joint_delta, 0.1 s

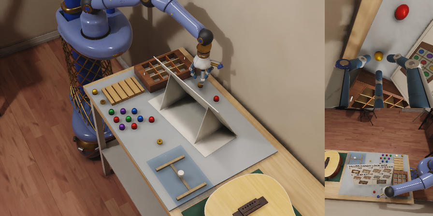R joints -39 66 -28 50 27 69 108, 613 296 65, 0 -1 -100, -2 -100 1, 44, tips 0 -30 146, 26 15 147, -26 15 147. Torso joints 531. Base. Camera 1756 -648 1441, -57 36 -73, 53 85 0

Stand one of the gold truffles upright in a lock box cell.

R500513507509504474492491t500504500i496498500m505497500 B500500500
